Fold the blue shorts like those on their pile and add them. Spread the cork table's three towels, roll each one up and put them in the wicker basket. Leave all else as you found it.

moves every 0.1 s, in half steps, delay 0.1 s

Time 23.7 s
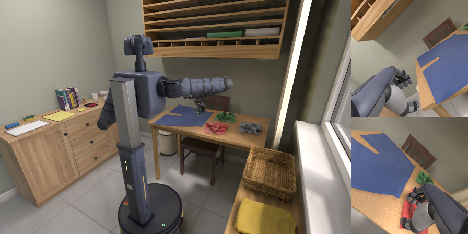C523 R549648610500600500543500590042t515518624i521575625m504575625r488576622l473578609e577566523 L433648646518591538461542418044t515483624i521424625m504423625r488423622l473421609e366636544

B538500499
L498498496 B524500500
hold
hold
hold
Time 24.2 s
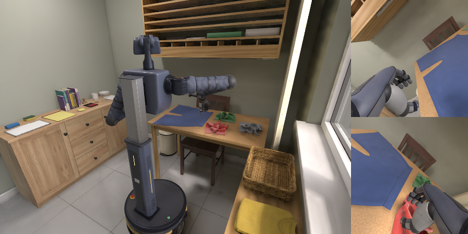C523 R558648621500600500543500590042t515518624i521575625m504575625r488576622l473578609e587566536 L442648659518591538460542418044t515483624i521424625m504423625r488423622l473421609e376636559

hold
hold
hold
hold
hold
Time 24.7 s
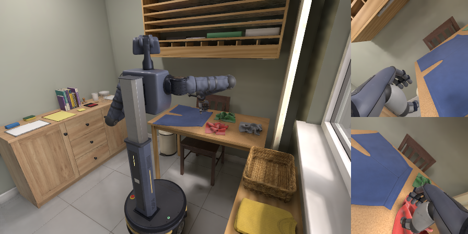C523 R557648621500600500543500590042t515518624i521575625m504575625r488576622l473578609e587566536 L441648658518591538461542418044t515483624i521424625m504423625r488423622l473421609e376636558

hold
hold
R501526510 L504528496e497496490
R497550516502500500500 L507554490e489490485
R497560518 L507566488e495490480
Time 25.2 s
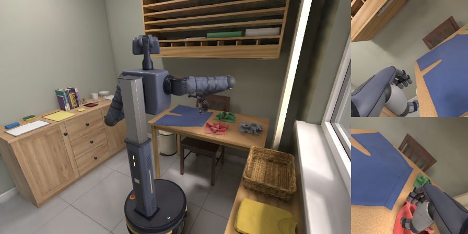C523 R557652622500600500543500590042t515518624i521575625m504575625r488576622l473578609e586567538 L441652657518591538461542418044t515483624i521424625m504423625r488423622l473421609e375636557

R497560518504500498500 L507564488e495492484
R497560518 L507564488e496494490
R497560518504502498500 L507564488e496496494
R497558518 L507564488e502498494
R497558518 L507564488500502500500e511502489
